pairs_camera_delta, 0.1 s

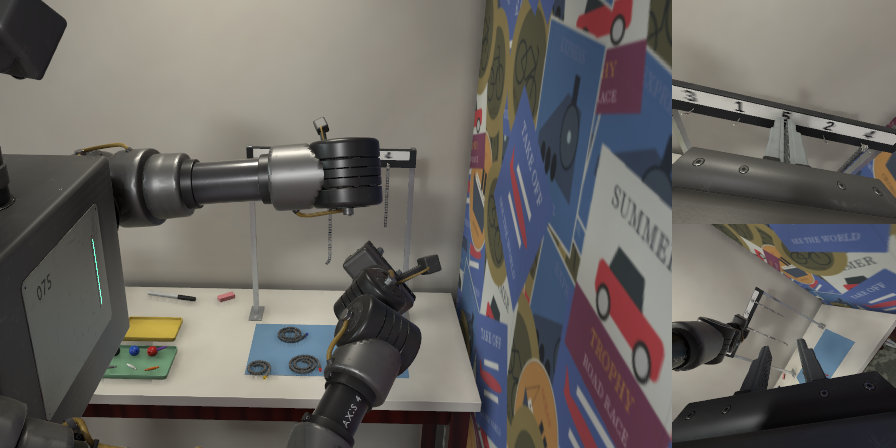R 81 67 1097, 18 -19 97, 64 77 3, 36. L -11 -138 1465, 1 -20 98, 100 2 0, 3. Camera 882, 1 -91 -41

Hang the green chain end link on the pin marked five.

R: position x=+0 y=+0 z=+0 | L: position x=+0 y=+0 z=+3 rotation rx=+4.0 ry=+0.2 rz=-0.2 grip=-3
